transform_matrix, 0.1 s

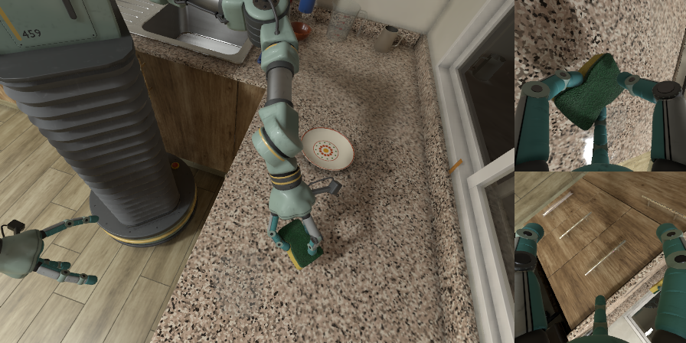R 524 -119 202, 11 66 -75, 17 73 66, 142, tips 0 -82 147, 71 41 147, -71 41 146. L 745 329 315, 61 7 -79, 78 8 62, 50, tips 0 33 147, 29 -16 147, -28 -16 147. Camera 828 106 845, -44 34 -83, 46 88 11
right matrix: -0.980 0.165 0.107 0.524 0.194 0.729 0.656 -0.119 0.031 0.664 -0.747 0.202; gripper: 0.142; thumb: 0.000 -0.082 0.147; index: 0.071 0.041 0.147; middle: -0.071 0.041 0.146
left matrix: -0.101 0.784 0.612 0.745 0.995 0.077 0.065 0.329 0.004 0.616 -0.788 0.315; gripper: 0.050; thumb: 0.000 0.033 0.147; index: 0.029 -0.016 0.147; middle: -0.028 -0.016 0.147

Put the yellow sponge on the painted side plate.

right matrix: -0.981 0.165 0.107 0.524 0.194 0.729 0.657 -0.119 0.031 0.665 -0.747 0.202
left matrix: -0.102 0.784 0.612 0.743 0.995 0.078 0.066 0.332 0.004 0.615 -0.788 0.315; gripper: 0.035; index: 0.023 -0.015 0.145; middle: -0.021 -0.015 0.145
